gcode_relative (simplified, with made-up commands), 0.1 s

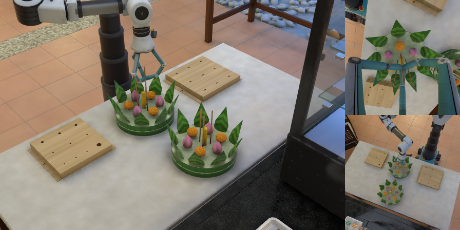R 543 -219 142, 8 -3 -100, 98 -16 8, 0, tips 0 -6 166, 5 3 167, -6 4 167. Base. Camera 1622 -1030 1056, -59 52 -62, 66 75 -1

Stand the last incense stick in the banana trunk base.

G91 G1 X0.0 Y0.0 Z-1.9
